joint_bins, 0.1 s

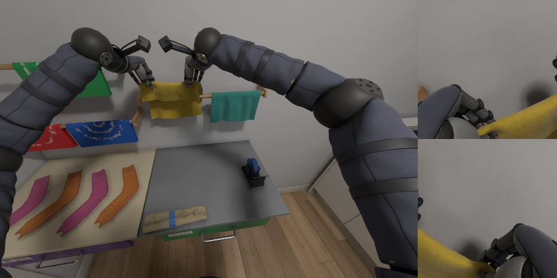R joints 108 9 -85 69 62 -59 63, 696 81 1234, 33 28 -90, 92 13 37, 1, tips 16 41 123, 21 57 126, 4 56 125, -12 57 120, -27 52 109. L joints 92 44 -59 93 53 -76 53, 676 220 1235, 39 -17 -90, -92 -13 -37, 1, tips 16 -41 123, 22 -57 126, 4 -56 125, -12 -57 121, -28 -54 109. Torso joints 684. Base. Head 0 39. Camera 137 0 1407, 78 0 -63, 0 -100 0

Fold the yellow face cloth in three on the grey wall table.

131 130 127 134 128 126 132 0 128 128 128 128 128 128 128 128 128 128 128 128 128 128 128 129 130 129 133 128 125 130 0 128 128 128 128 128 128 128 128 128 128 128 128 128 128 128 128 128 128 128 128 128
